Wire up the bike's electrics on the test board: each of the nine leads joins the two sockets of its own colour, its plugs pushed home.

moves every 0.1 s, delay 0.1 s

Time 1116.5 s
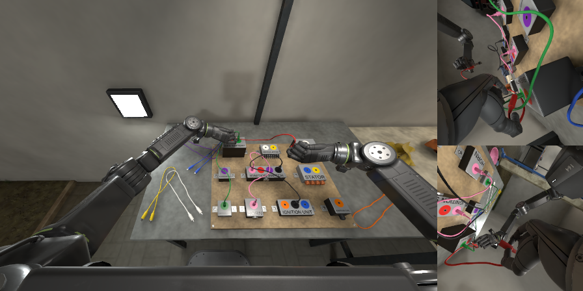C551 R561598329450529582415500448000t516530590i516548591m505537553r491536547l482535542e621587235 L516627370563547562429500571029t512489592i513431592m505463562r492467554l482467547e435596297 E500550

Ll500500501
Lr500499501l500500501
L499499499l500500502
L499498499
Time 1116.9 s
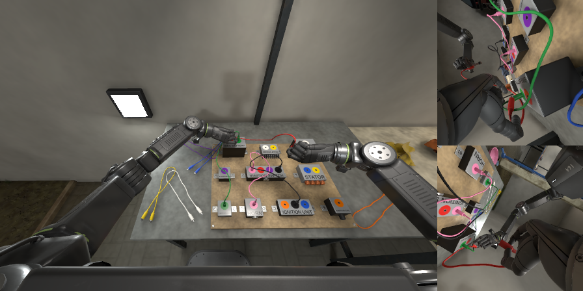C551 R561598329450529582415500448000t516530590i516548591m505537553r491536547l482535542e621587235 L516627370563547562429500571032t513491591i513430592m505463563r492466555l482467549e435596297 E500550

hold
L499496498
L496493496
L493490493
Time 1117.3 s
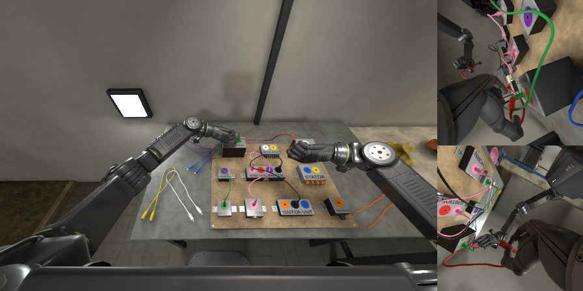C551 R561598329450529582415500448000t516530590i516548591m505537553r491536547l482535542e621587235 L516626370563547562429500571032t513491591i513430592m505463563r492466555l482467550e435596297 E500550

L490486490
L489482488
L489481489e479495498
L491483490
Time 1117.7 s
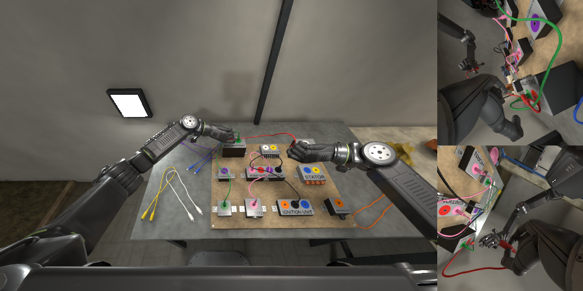C551 R561598329450529582415500448000t516530590i516548591m505537553r491536547l482535542e621587235 L513621367562547562429500571032t513491591i513430592m505463563r492466555l482467550e428595296 E500550

L494488493
hold
hold
hold
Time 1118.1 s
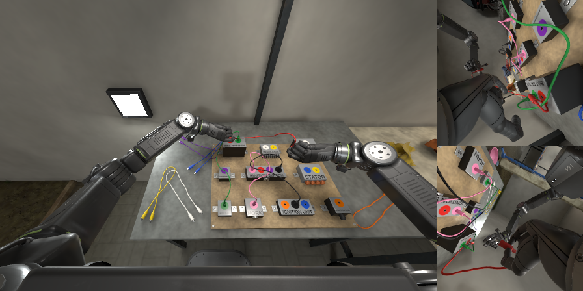C551 R561597329450529582415500448000t516530590i516548591m505537553r491536547l482535542e621587235 L511618365563547562429500571032t513491591i513430592m505463563r492466555l482467550e425594296 E500550

hold
hold
hold
hold
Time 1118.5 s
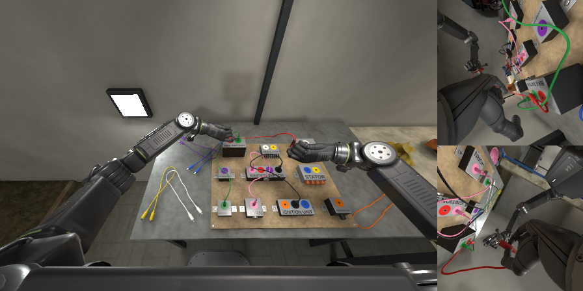C551 R561597329450529582415500448000t516530590i516548591m505537553r491536547l482535542e621587235 L511618365563547562429500571032t513491591i513430592m505463563r492466555l482467550e425594296 E500550

hold
hold
hold
hold
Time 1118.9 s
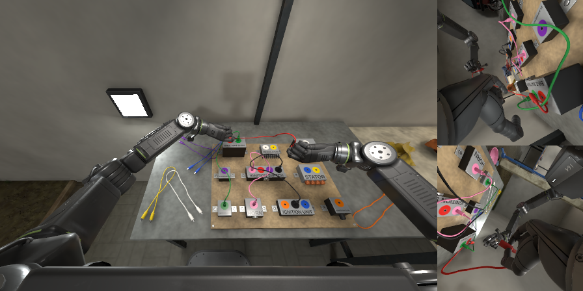C551 R561597329450529582415500448000t516530590i516548591m505537553r491536547l482535542e621587235 L511618365563547562429500571032t513491591i513430592m505463563r492466555l482467550e425594296 E500550

L496495498
L493491497
L488483494
L484477492
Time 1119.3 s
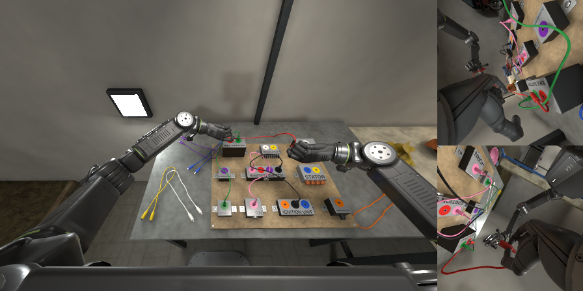C551 R561597329450529582415500448000t516530590i516548591m505537553r491536547l482535542e621587235 L510616365563547562429500571032t513491591i513430592m505463563r492466555l482467550e423593296 E500550

R500497498 L480471490
R500495498 L478468490
R501490498 L478468490
R502486498 L480470490
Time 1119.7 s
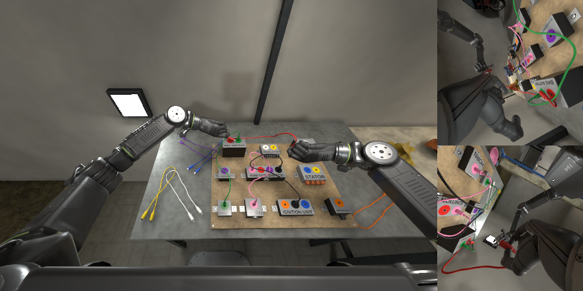C551 R562596329450529582415500448000t516530590i516548591m505537553r491536547l482535542e621586235 L503606362562547562429500571032t513491591i513430592m505463563r492466555l482467550e415590294 E500550

R503481498e499501502 L483476491e483488497
R504478498 L487482493
R505474498 L492489496
R506473498
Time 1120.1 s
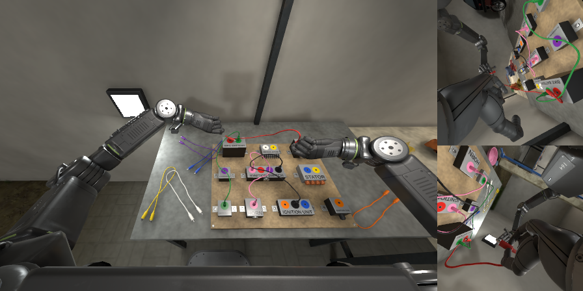C551 R563590329450529582415500448000t516530590i516548591m505537553r491536547l482535542e622586235 L499600360563547562429500571032t513491591i513430592m505463563r492466555l482467550e410587293 E500550

R506471498
R506470498
R506469497e506486504
R505470497e506486504
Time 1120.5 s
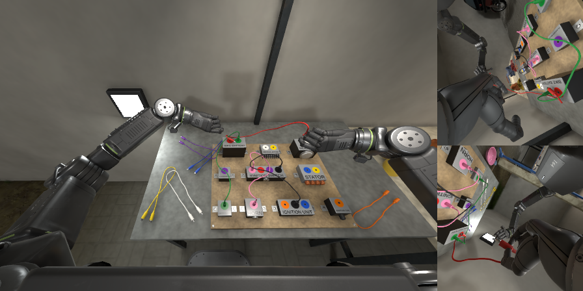C551 R566580329450529582415500448000t516530590i516548591m505537553r491536547l482535542e623583236 L499599360563547562429500571032t513491591i513430592m505463563r492466555l482467550e410587293 E500550

R505472497e505486504
R505474498e504488504
R504477498e503490504
R504480498e503491503
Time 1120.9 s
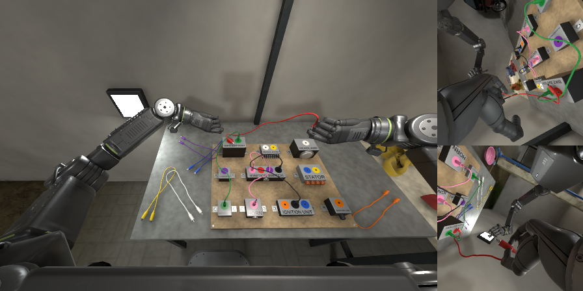C551 R568572328450529582415500448000t516530590i516548591m505537553r491536547l482535542e625579237 L499599360563547562430500571032t513491591i513430592m505463563r492466555l482467550e410587293 E500550

R502485498
R501489498
R500494498
hold
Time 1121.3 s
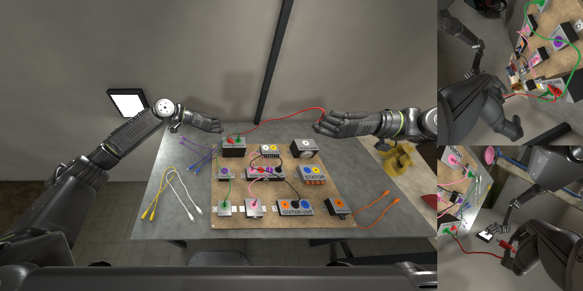C551 R568568328450529582415500448000t516530590i516548591m505537553r491536547l482535542e625577238 L499599360563547562429500571032t513491591i513430592m505463563r492466555l482467550e410587293 E500550

hold
hold
hold
R495494504 L494494497500497500500t500497499i500504499
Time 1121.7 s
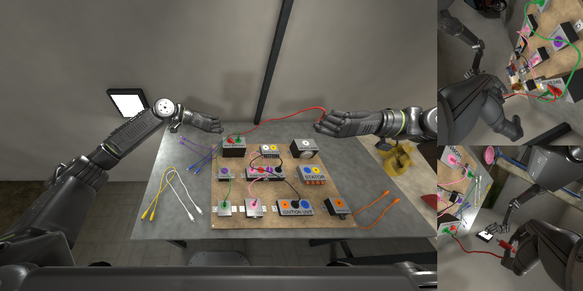C551 R568568328450529582415500448000t516530590i516548591m505537553r491536547l482535542e625577238 L499599360563547562429500571032t513491591i513430592m505463563r492466555l482467550e410587293 E500550

R490487510 L487490495500494500500t501491500i501509500
R484479518e505475524 L475487490500491500500t501489500i501511500
R479473524e501482534 L463487486500488500500t502489500i502512500
R475466530e492498549 L450489482500486500500t501492500i500505500
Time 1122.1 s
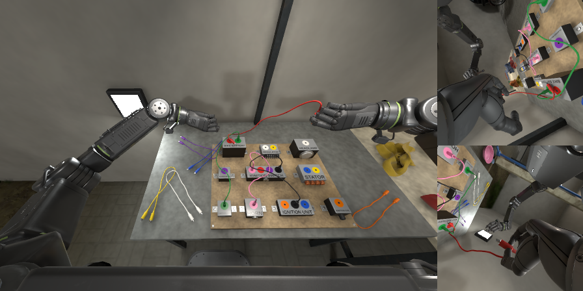C551 R564563333450529582415500448000t516530590i516548591m505537553r491536547l482535542e626571244 L492596358557547567423500564016t514481591i514441592m505463563r492466555l482467550e403585289 E500550

R470461535e484506561 L441492480500484501500i501505500
R466457538e477505569 L437496478499484501500t500497499i500503500
R464455539 L435498478499484500500t500503499i501503499
R463454538 L435501478499485500500t500499498i501509497m500500498r500500499l500500499
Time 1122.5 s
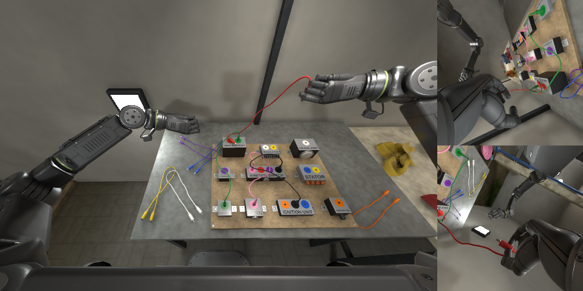C551 R555550346450529582415500448000t516530590i516548591m505537553r491536547l482535542e621572265 L472594352543548576413500549009t514476590i515446591m505463563r492466555l482467550e387580274 E500550

R463454537 L435503478499485500500t500499500i500501500m500501500r499500500l501500500
R462453535501500500500 L436507478499484501500t500496499i500503499m500500499
R462453533 L438509478499484501500t500499501i499496502m500500501r500500501l500500501
R460452529501499501500 L444512480499484501500
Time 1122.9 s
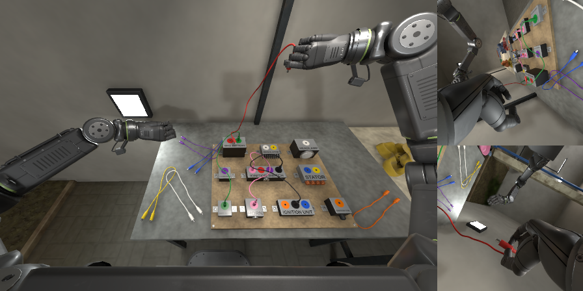C551 R543535358450529581415500447000t516530590i516548591m505537553r491536547l482535542e609566285 L451596345528549582405500532005t514474590i515449591m505464562r491466555l482467550e376571256 E500550

R459452525 L452513483500485501500t500500501
R456452518500499501500 L465512487500488501500i500499500
R454452509500498500500e464463530 L477510491500491500500
R453455494e470466521 L487506495500494500500
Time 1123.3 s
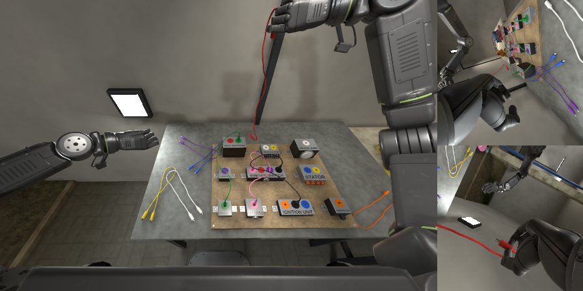C551 R529520366448529580416500446000t516530590i516548591m505537553r491536547l482535542e597556298 L437600341516549586402500518007t514475591i515447592m505463562r492466556l482467550e372562245 E500550

R454459479501497500500e477472514 L494503497
R457466464e487479507
R461473454501497501500
R467480451500497501500
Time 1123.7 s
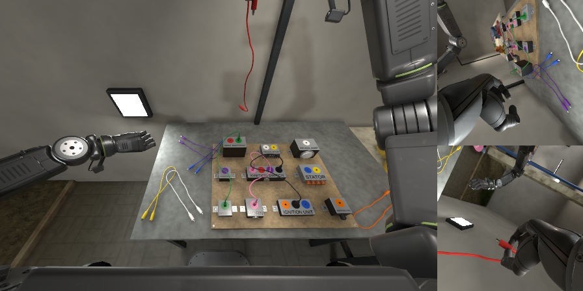C551 R515508357446529579417500444000t516530590i516548591m505537553r491536547l482535542e591547301 L435601340513549586401500515007t514474591i515447592m505463562r492466556l482467550e372560244 E500550

R473485453500496501500
R479488459
R483490466500497500500
R488490474500497500500
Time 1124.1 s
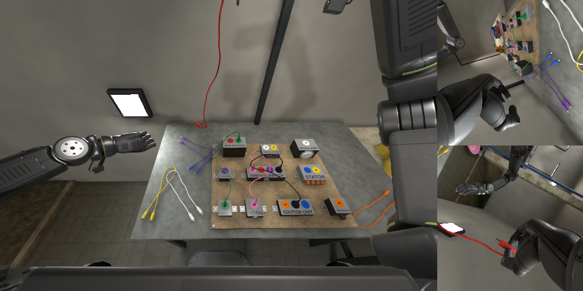C551 R506503343444528577419500441000t516530590i516548591m505537553r491536547l482535542e591544301 L435601340513549586401500515007t514474591i515447592m505463562r492466556l482467550e372560245 E500550

R492491481
R497493488
R499496494
hold
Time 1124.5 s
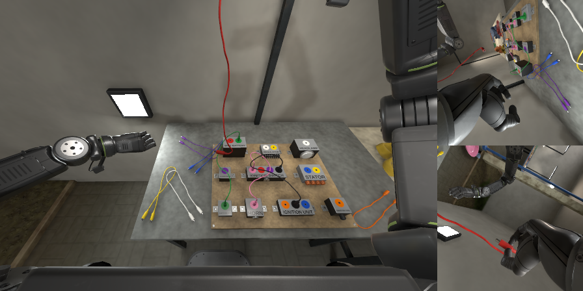C551 R504501339442529576420500440000t516530590i516548591m505537553r491536547l482535542e590543301 L435601340513549586401500515007t514474591i515447592m505463562r492466556l482467550e372560245 E500550

hold
hold
hold
R502499498
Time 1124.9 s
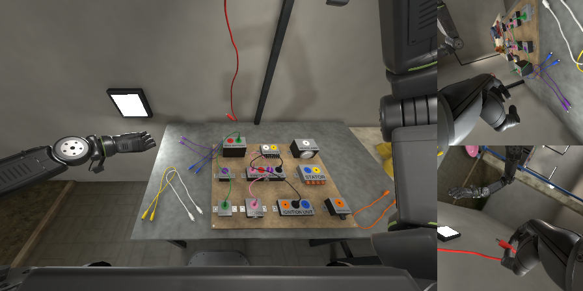C551 R504501339442529576420500439000t516530590i516548591m505537553r491536547l482535542e590542301 L435601340513549586401500515007t514474591i515447592m505463562r492466556l482467550e372560244 E500550

R503499498 L502499498
R504500498 L503500498
hold
hold
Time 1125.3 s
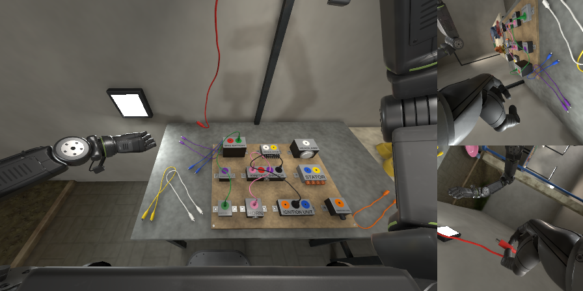C551 R504501338442529576420500439000t516530590i516548591m505537553r491536547l482535542e590543301 L436601340513550586401500515007t514474591i515447592m505463562r492466556l482467550e372560245 E500550

hold
R501499499
hold
hold
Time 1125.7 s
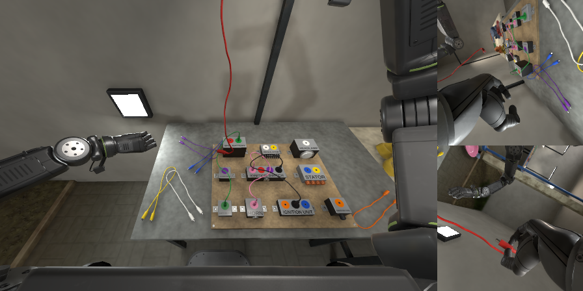C551 R504501339442529576420500439000t516530590i516548591m505537553r491536547l482535542e590543301 L436601340513549586401500515007t514474591i515447592m505463562r492466556l482467550e372560245 E500550

hold
hold
hold
hold
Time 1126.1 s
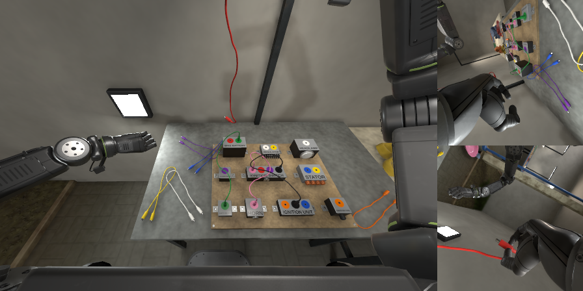C551 R504501339442529576420500439000t516530590i516548591m505537553r491536547l482535542e590543301 L436601340513549586401500515007t514474591i515447592m505463562r492466556l482467550e372560245 E500550

hold
hold
hold
hold
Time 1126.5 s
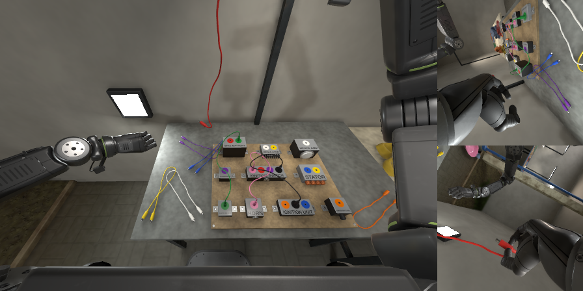C551 R504501339442529576420500439000t516530590i516548591m505537553r491536547l482535542e590543301 L436601340513549586401500515007t514474591i515447592m505463562r492466556l482467550e372560245 E500550

hold
hold
hold
hold
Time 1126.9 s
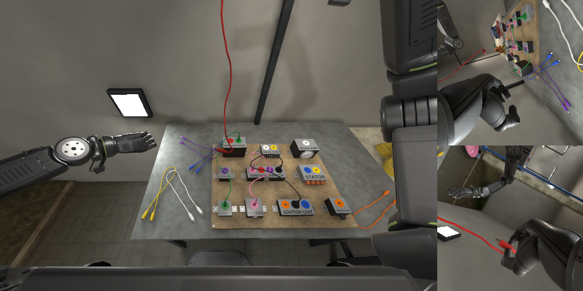C551 R504501339442529576420500439000t516530590i516548591m505537553r491536547l482535542e590543301 L436601340513549586401500515007t514474591i515447592m505463562r492466556l482467550e372560245 E500550

hold
hold
hold
hold
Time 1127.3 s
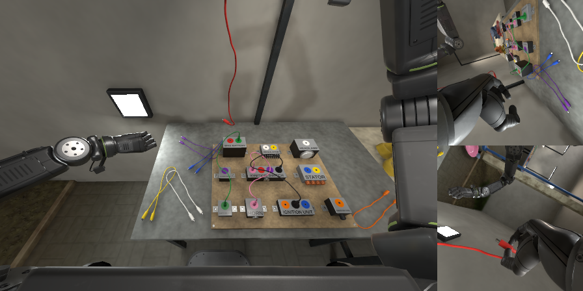C551 R504501339442529576420500439000t516530590i516548591m505537553r491536547l482535542e590543301 L436601340513549586401500515007t514474591i515447592m505463562r492466556l482467550e372560245 E500550

hold
hold
hold
hold
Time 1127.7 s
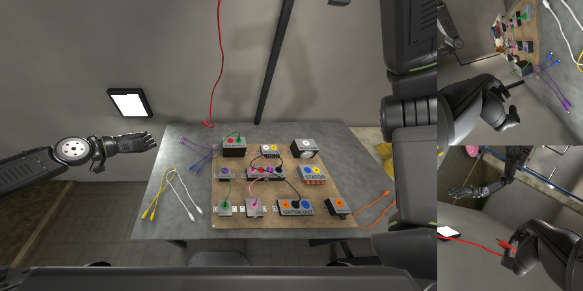C551 R504501339442529576420500439000t516530590i516548591m505537553r491536547l482535542e590543301 L436601340513549586401500515007t514474591i515447592m505463562r492466556l482467550e372560245 E500550

hold
hold
hold
hold
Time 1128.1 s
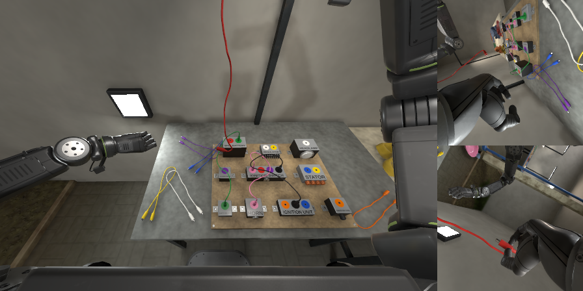C551 R504501339442529576420500439000t516530590i516548591m505537553r491536547l482535542e590543301 L436601340513549586401500515007t514474591i515447592m505463562r492466556l482467550e372560245 E500550

hold
hold
hold
hold
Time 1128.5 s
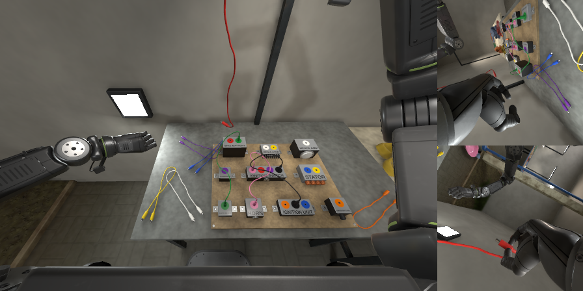C551 R504501339442529576420500439000t516530590i516548591m505537553r491536547l482535542e590543301 L436601340513549586401500515007t514474591i515447592m505463562r492466556l482467550e372560245 E500550

hold
hold
hold
hold
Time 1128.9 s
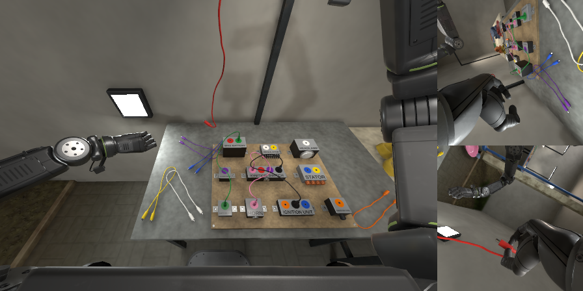C551 R504501339442529576420500439000t516530590i516548591m505537553r491536547l482535542e590543301 L436601340513549586401500515007t514474591i515447592m505463562r492466556l482467550e372560245 E500550

hold
hold
hold
hold
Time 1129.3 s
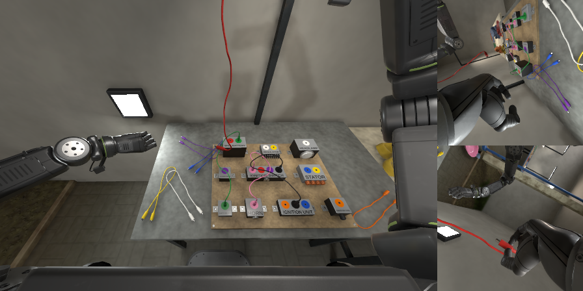C551 R504501339442529576420500439000t516530590i516548591m505537553r491536547l482535542e590543301 L436601340513549586401500515007t514474591i515447592m505463562r492466556l482467550e372560245 E500550

hold
Rt501515492
hold
hold
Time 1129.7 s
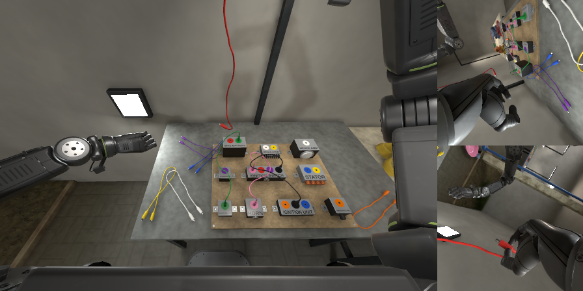C551 R504501339442529576420500439000t515530590i516548591m505537553r491536547l482535542e590543301 L436601340513549586401500515007t514474591i515447592m505463562r492466556l482467550e372560245 E500550

hold
hold
hold
hold
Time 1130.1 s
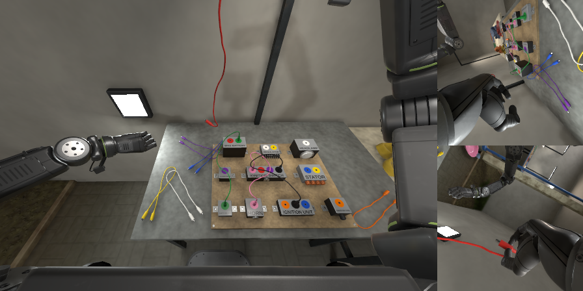C551 R504501339442529576420500439000t515530590i516548591m505537553r491536547l482535542e590543301 L436601340513549586401500515007t514474591i515447592m505463562r492466556l482467550e372560245 E500550

hold
hold
hold
hold
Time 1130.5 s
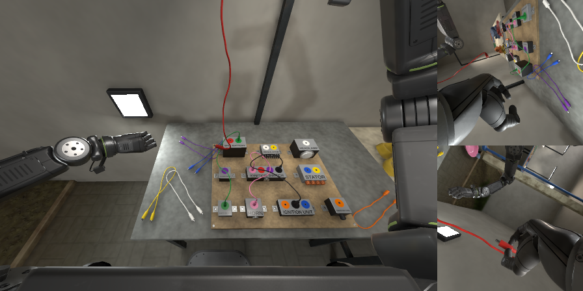C551 R504501339442529576420500439000t515530590i516548591m505537553r491536547l482535542e590543301 L436601340513549586401500515007t514474591i515447592m505463562r492466556l482467550e372560245 E500550

hold
hold
hold
hold
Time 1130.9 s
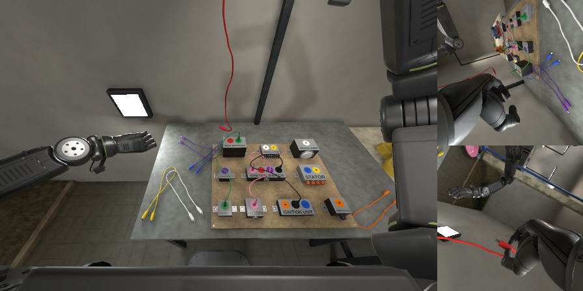C551 R504501339442529576420500439000t515530590i516548591m505537553r491536547l482535542e590543301 L436601340513549586401500515007t514474591i515447592m505463562r492466556l482467550e372560245 E500550

hold
hold
hold
hold
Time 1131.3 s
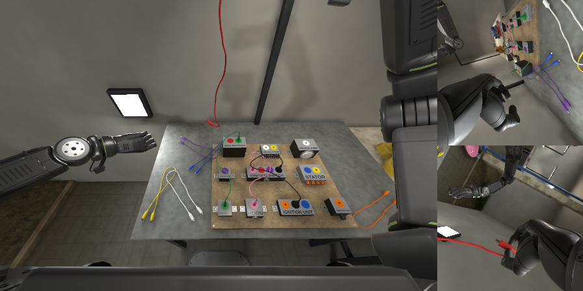C551 R504501339442529576420500439000t515530590i516548591m505537553r491536547l482535542e590543301 L436601340513549586401500515007t514474591i515447592m505463562r492466556l482467550e372560245 E500550

hold
hold
hold
hold
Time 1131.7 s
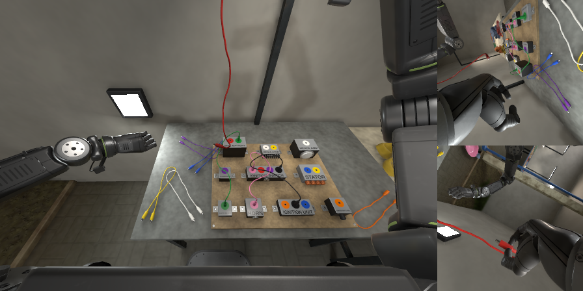C551 R504501339442529576420500439000t515530590i516548591m505537553r491536547l482535542e590543301 L436601340513549586401500515007t514474591i515447592m505463562r492466556l482467550e372560245 E500550

hold
hold
hold
hold
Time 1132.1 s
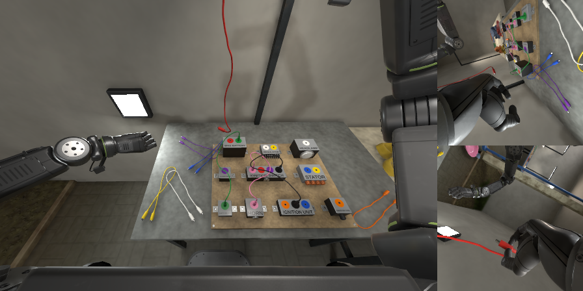C551 R504501339442529576420500439000t515530590i516548591m505537553r491536547l482535542e590543301 L436601340513549586401500515007t514474591i515447592m505463562r492466556l482467550e372560245 E500550

hold
hold
hold
hold
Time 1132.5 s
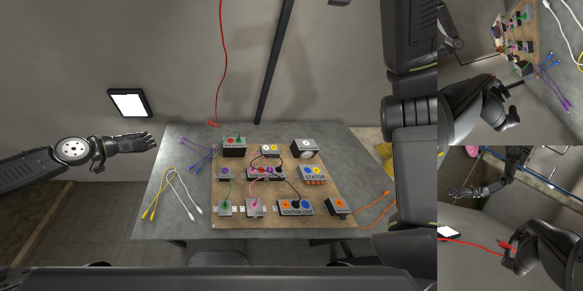C551 R504501339442529576420500439000t515530590i516548591m505537553r491536547l482535542e590543301 L436601340513549586401500515007t514474591i515447592m505463562r492466556l482467550e372560245 E500550

hold
hold
hold
hold
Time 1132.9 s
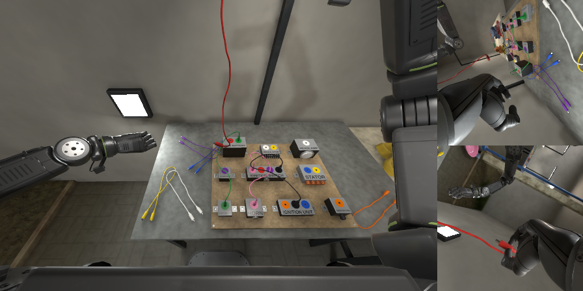C551 R504501339442529576420500439000t515530590i516548591m505537553r491536547l482535542e590543301 L436601340513549586401500515007t514474591i515447592m505463562r492466556l482467550e372560245 E500550

hold
hold
hold
hold
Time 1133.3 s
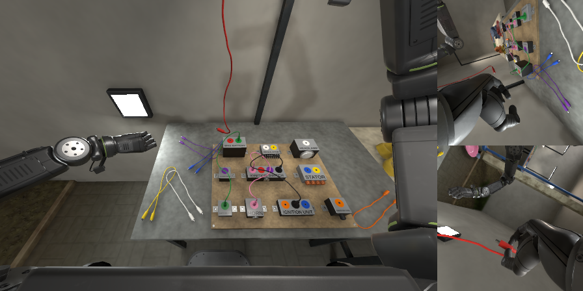C551 R504501339442529576420500439000t515530590i516548591m505537553r491536547l482535542e590543301 L436601340513549586401500515007t514474591i515447592m505463562r492466556l482467550e372560245 E500550

hold
hold
hold
hold
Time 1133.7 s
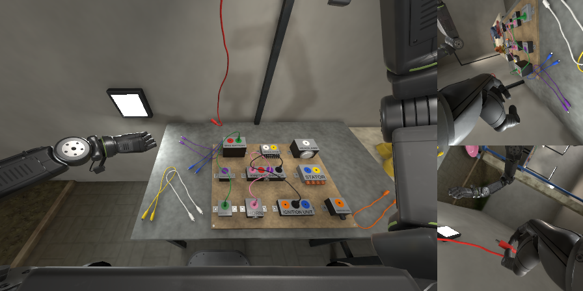C551 R504501339442529576420500439000t515530590i516548591m505537553r491536547l482535542e590543301 L436601340513549586401500515007t514474591i515447592m505463562r492466556l482467550e372560245 E500550

hold
hold
hold
hold
